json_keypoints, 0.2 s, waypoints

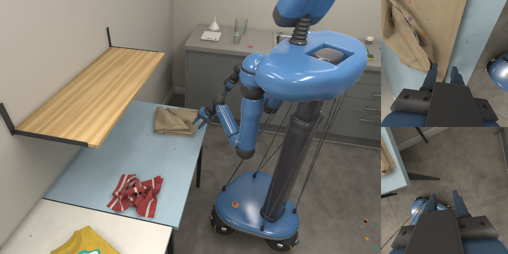R 520 -142 837, 27 23 -94, 45 -89 -9, 40. L 423 218 814, 44 30 -85, -70 -48 -53, 35. Base. Camera -504 1165 1851, 56 -54 -62, -68 -73 2
{"right": {"points": [488.0, -168.9, 948.9, 506.4, -114.9, 839.2, 533.7, -168.3, 834.0]}, "left": {"points": [370.5, 181.9, 915.8, 403.6, 204.9, 799.4, 442.2, 231.4, 828.7]}, "base": [0.0, 0.0, 0.000]}

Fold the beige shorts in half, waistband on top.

{"right": {"points": [488.1, -169.0, 948.9, 506.6, -114.9, 839.1, 533.8, -168.3, 833.9]}, "left": {"points": [360.9, 175.8, 923.1, 395.9, 199.8, 807.5, 434.0, 226.1, 837.8]}}
